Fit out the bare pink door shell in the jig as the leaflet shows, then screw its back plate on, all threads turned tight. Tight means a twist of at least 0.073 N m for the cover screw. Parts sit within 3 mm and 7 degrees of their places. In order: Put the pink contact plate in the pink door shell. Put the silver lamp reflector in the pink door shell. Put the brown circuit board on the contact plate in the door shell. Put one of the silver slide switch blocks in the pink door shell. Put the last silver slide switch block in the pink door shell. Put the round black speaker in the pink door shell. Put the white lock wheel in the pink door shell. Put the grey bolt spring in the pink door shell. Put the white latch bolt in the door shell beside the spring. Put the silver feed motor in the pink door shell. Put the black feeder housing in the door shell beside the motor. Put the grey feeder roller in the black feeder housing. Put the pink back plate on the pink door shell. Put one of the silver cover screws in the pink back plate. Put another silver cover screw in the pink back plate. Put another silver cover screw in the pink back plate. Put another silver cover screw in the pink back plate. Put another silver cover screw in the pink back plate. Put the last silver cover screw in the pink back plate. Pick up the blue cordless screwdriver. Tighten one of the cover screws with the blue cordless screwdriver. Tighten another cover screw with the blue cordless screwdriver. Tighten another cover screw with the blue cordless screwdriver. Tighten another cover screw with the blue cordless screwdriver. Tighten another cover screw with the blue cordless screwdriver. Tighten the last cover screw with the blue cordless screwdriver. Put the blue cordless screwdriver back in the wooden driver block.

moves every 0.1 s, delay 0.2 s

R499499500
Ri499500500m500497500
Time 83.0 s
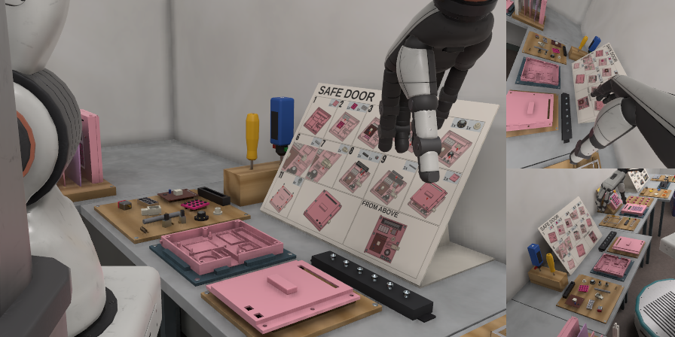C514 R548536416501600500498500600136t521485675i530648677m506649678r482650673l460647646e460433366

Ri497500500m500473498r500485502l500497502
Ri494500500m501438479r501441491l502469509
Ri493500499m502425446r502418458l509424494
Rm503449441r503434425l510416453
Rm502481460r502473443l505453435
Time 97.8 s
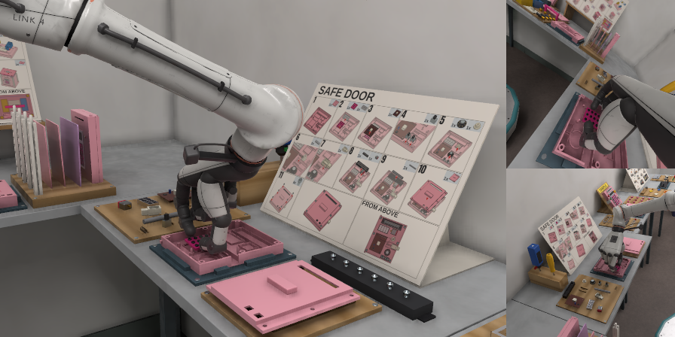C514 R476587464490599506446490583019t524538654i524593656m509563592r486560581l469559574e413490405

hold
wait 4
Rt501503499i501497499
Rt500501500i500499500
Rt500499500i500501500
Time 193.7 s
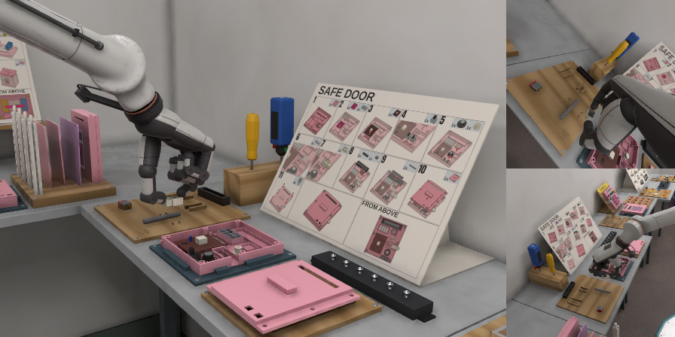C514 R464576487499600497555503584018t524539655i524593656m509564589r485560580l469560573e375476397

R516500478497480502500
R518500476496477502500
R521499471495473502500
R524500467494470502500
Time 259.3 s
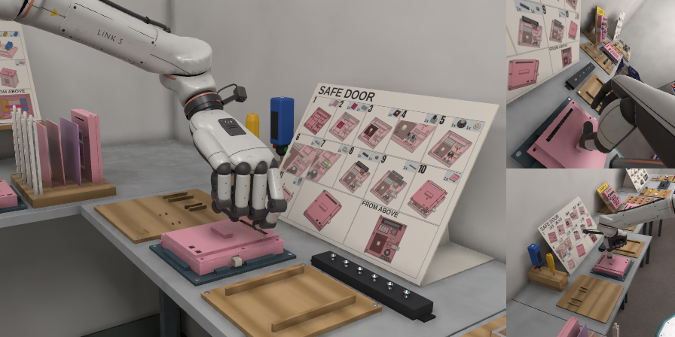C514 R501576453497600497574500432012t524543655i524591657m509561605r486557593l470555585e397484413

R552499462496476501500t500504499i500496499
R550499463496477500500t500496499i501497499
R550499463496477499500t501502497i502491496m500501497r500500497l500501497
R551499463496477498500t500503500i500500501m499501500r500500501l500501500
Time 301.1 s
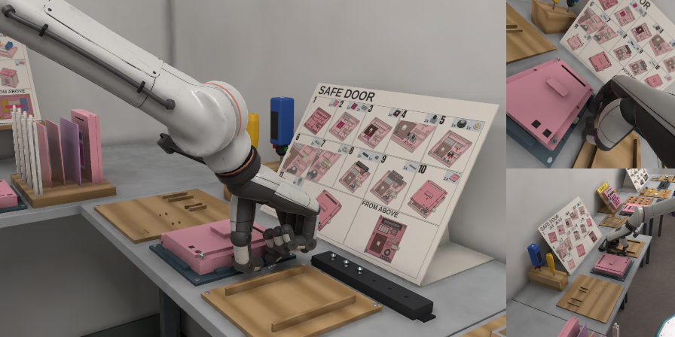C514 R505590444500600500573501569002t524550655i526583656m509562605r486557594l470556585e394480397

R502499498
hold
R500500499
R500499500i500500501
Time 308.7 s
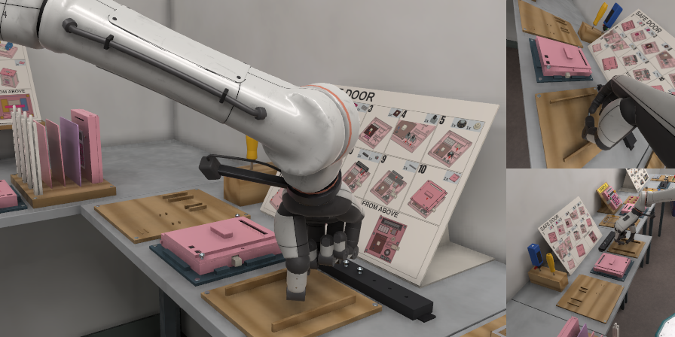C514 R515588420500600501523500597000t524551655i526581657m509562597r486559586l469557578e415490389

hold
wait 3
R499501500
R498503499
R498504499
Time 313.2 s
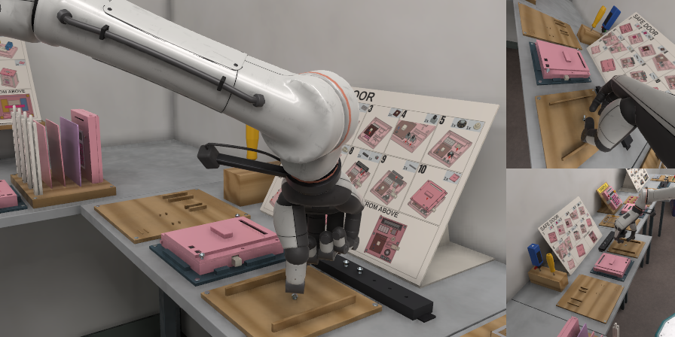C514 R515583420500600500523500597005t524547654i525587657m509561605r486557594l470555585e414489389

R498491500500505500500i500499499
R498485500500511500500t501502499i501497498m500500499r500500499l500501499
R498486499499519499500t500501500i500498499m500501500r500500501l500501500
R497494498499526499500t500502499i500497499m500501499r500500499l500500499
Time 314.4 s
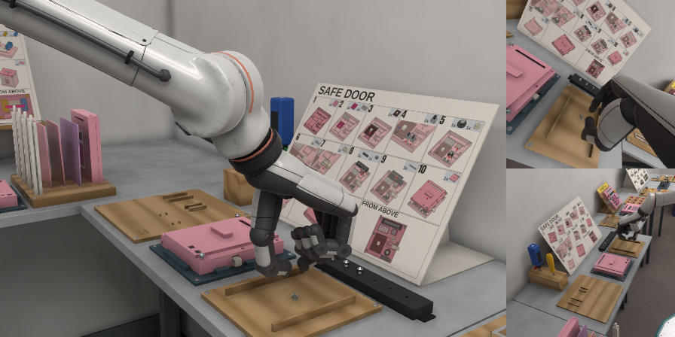C514 R513579417500600501590500544002t524549655i526584657m509562604r486557594l470556584e389478392

R498500499499519500500
R498500499498518500500
R498501498498519500500
R498503499499518500500
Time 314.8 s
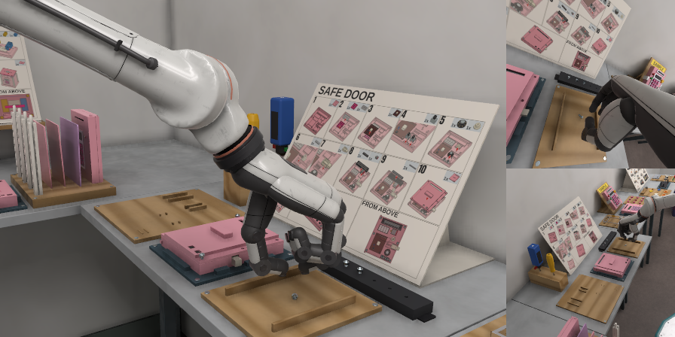C514 R513579416500600501599500515003t524549654i525585657m509561605r486557594l470556585e385477393

R498506499499517500500
R499508499498512500500
R499508499
R499505499499501500500
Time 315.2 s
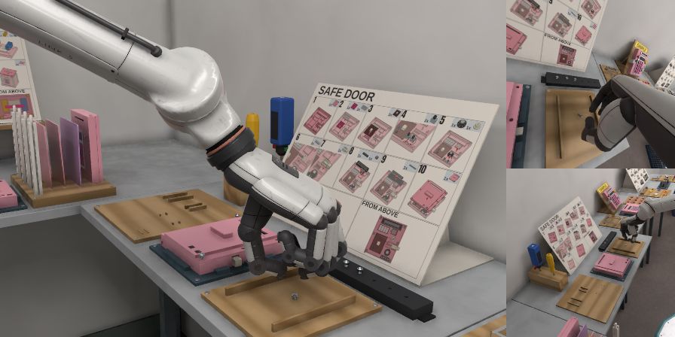C514 R512581416500600501599500489003t524549654i525585657m509561605r486557594l470556585e386477394

hold
hold
hold
hold
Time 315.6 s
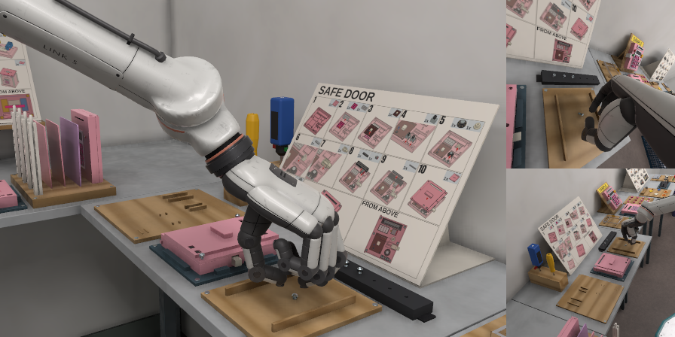C514 R512583415500600500599500486003t524549654i525585657m509561605r486557594l470556585e386478394

hold
R500501501
R501504503
R502507504
R502508505i501500500m499500500
R501507504
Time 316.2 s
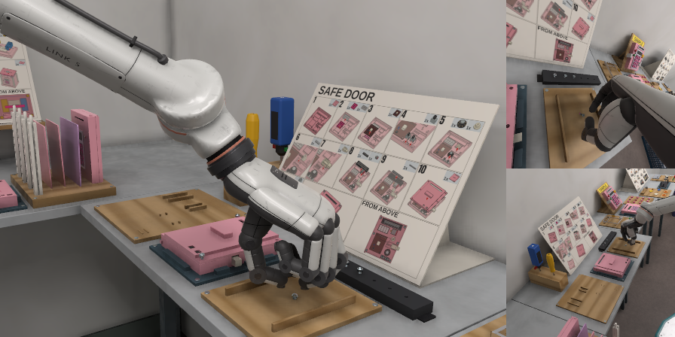C514 R513585416500600500599500486003t524549654i525585657m509561605r486557594l470556585e388478395

R500505503500501499500
R500502501
hold
Ri499500500m501500500
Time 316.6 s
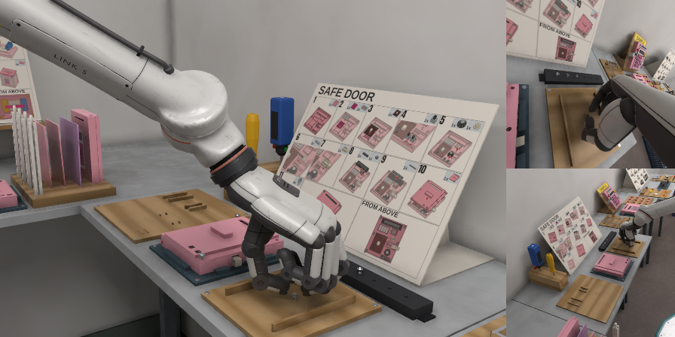C514 R514588418500600500599499485003t524549654i526585657m508561605r486557594l470556585e389478396

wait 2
R499501500
R499503500
R499503500
R499502500
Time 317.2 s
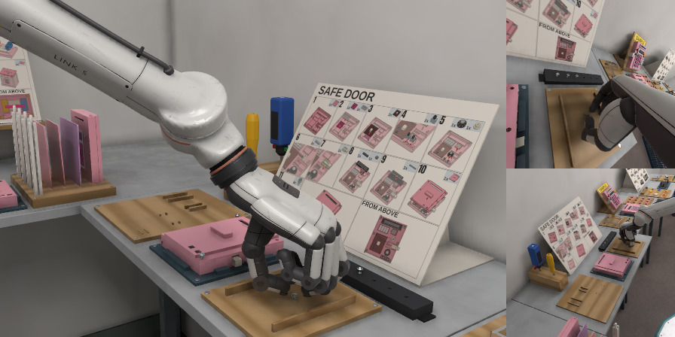C514 R514588418501600500599499486003t524549654i526585657m509561605r486557594l470556585e390479396

hold
R500501500
R500501500
R499501500
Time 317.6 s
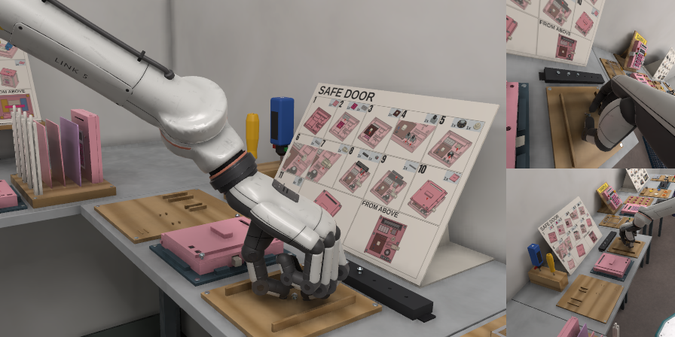C514 R513589418501600500599499485003t524549654i526585657m509561605r486557594l470556585e390479396

R499501501
R499501501
R499499500
hold
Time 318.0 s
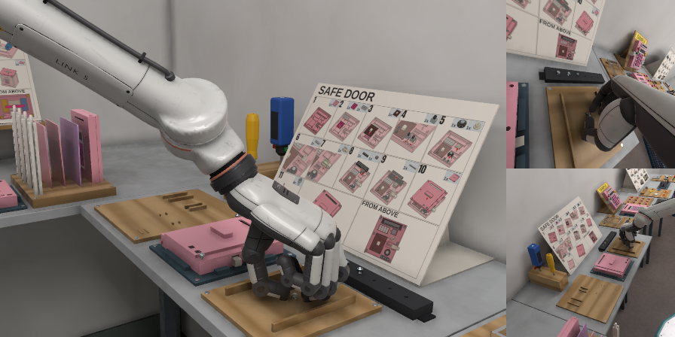C514 R514590418501600500599499485003t524549654i526584656m509561605r486557594l470556585e390479396

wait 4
Rt500501500i500499500
Rt500505500i500495500
hold
Rt500504500i500495500
Rt500503500i501495500
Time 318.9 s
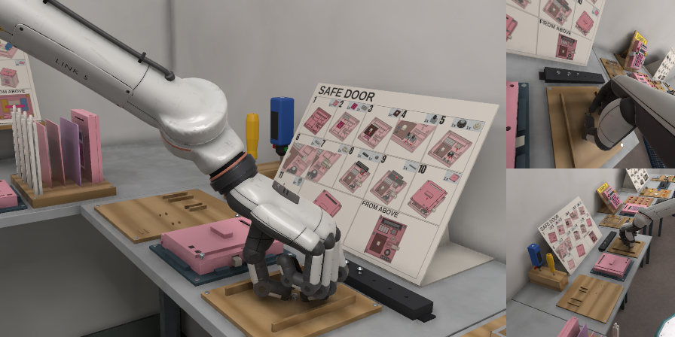C514 R514590418501600500599499485000t524553654i526581657m509561605r486557594l470556585e390479396

Rt500503500i501495500
Rt500499499i500499499
Rt501500498i500499498m500501497r500501497l501500497
Rt501501499m500500496r500500496l501500496
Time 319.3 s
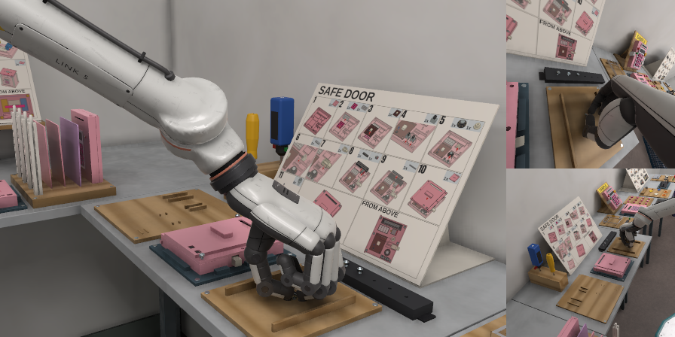C514 R514589418501600500599499485000t524554655i526578657m509561605r486557594l470556585e390479396

Rt500503500i500498500m500500495r500500496
Rm500500496r500501496l500501497
Rm500500496
R499499500r500501497l500501498
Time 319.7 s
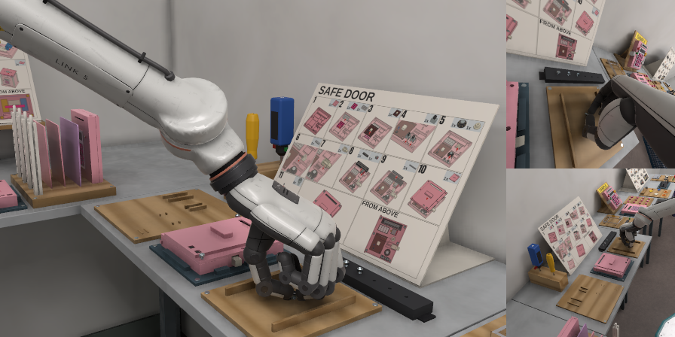C514 R514589418501600500599499485000t524554655i526577657m509562599r486558588l470557580e390479396

R499498500
R500497500
R500495500
R499494500
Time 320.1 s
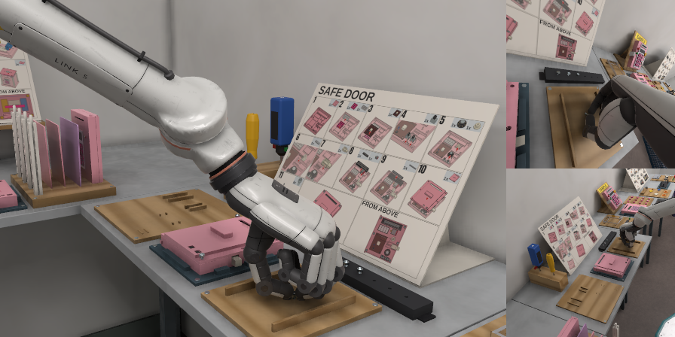C514 R514589418501600500599499486000t524555655i526577657m509562597r486558586l469557578e390479396

R499493500
R499492501
R500493501
hold
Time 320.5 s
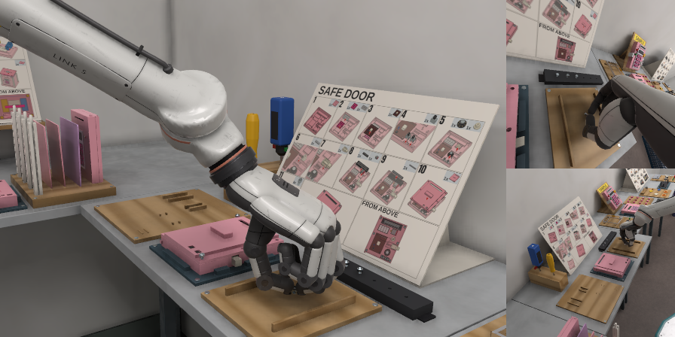C514 R513586418501600500599499485000t524555655i526577657m509562597r486558586l469557578e389478395

hold
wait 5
R499498500
R499495500
R499491500
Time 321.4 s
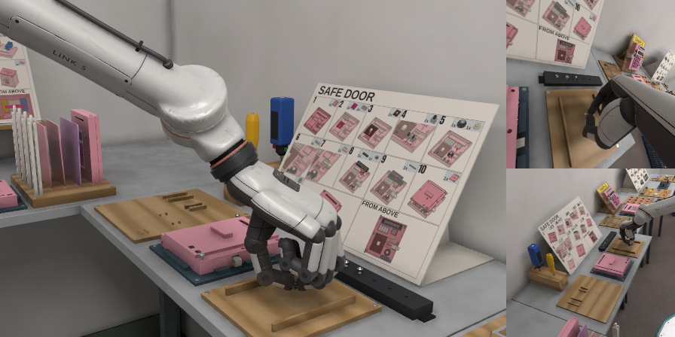C514 R514586418501600500599499485000t524555655i526577657m509562597r486558586l469557578e389478395

R499488500499499500500
R499487498497497501500
R499487496495495501500
R499490492492492501500
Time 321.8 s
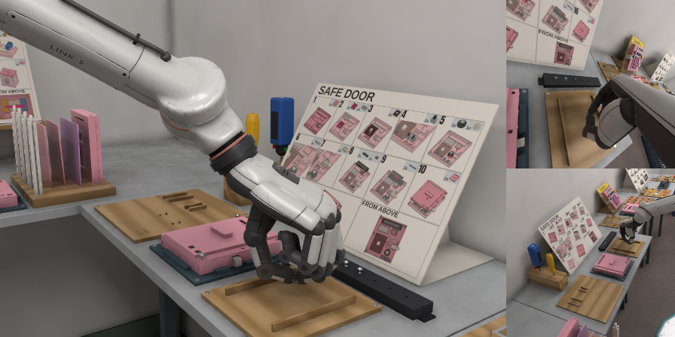C514 R513581417500600498599500487000t524555655i526577657m509562597r486558586l469557578e387478395

R498493489488489501500
R497496487485486500500
R496498486483484499500
R496500485483484498500
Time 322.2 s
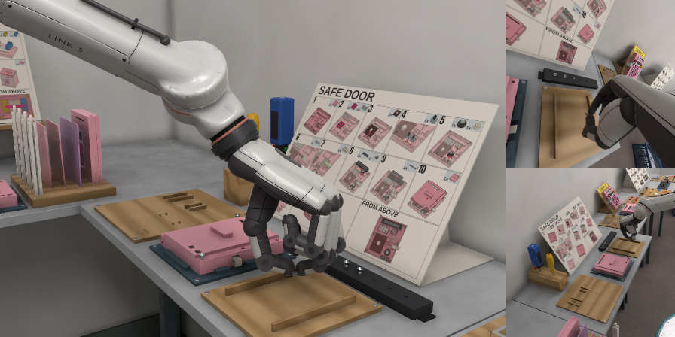C514 R513578412501598481600500504000t524555655i526577657m509562597r486558586l469557578e386477395

R496500485483484497500
R495499485483484496500
R494499484483484494500t501503498
R494500484484484493500
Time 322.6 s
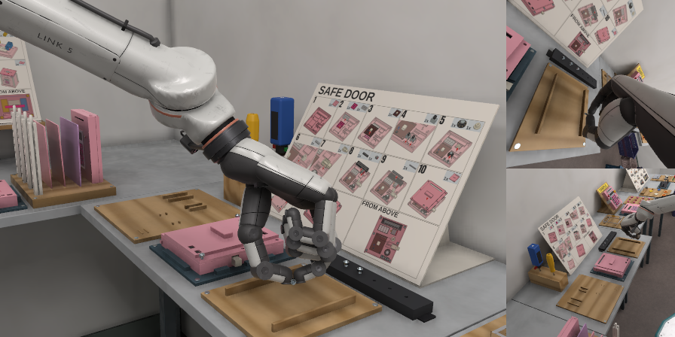C514 R512577405511591460597500525000t524555655i526577657m509562597r486558586l469557578e382477394

R494501484485485493500
R495503486488487494500
R496506489490490495500
R497508493493494497500
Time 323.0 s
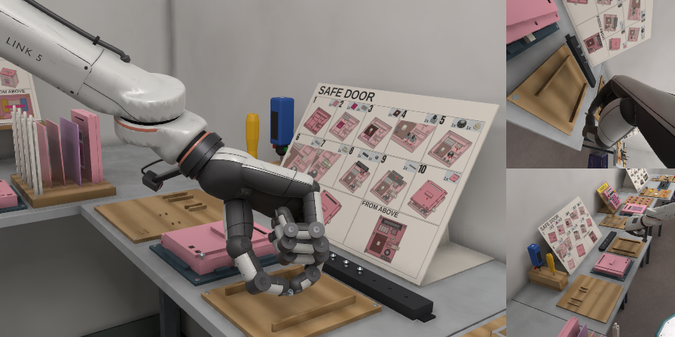C514 R511577396533576444587500550000t525555654i526577657m509562597r486558586l469557578e375476392

R498510497497496498500
R499510498
R499510499
R500506500
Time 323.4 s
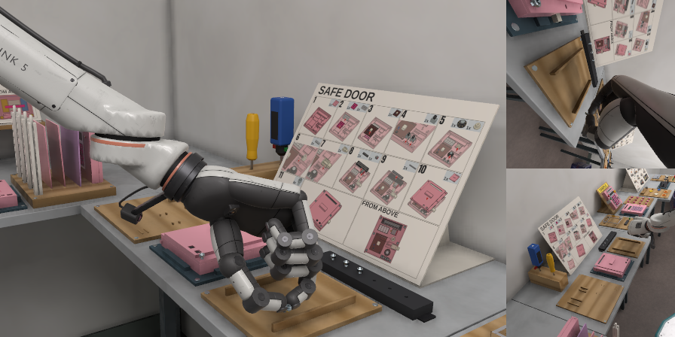C514 R510581394539571441583500556000t525555654i526577657m509562597r486558586l469557578e375476392

R499503500
R499501500
hold
hold
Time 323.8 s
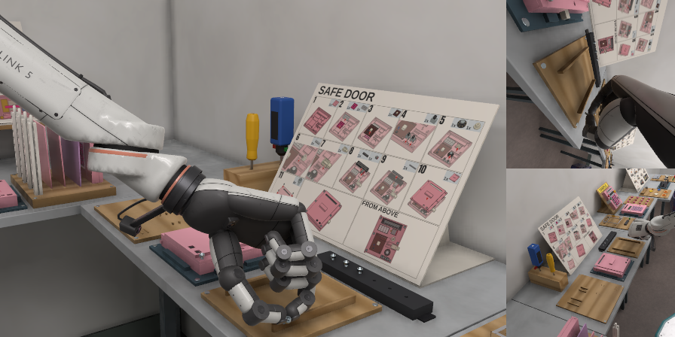C514 R510583394539571441583500556000t525555654i526577657m509562597r486558586l469557578e376476392

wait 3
R499501502
R499503503
R499503503
R498502503
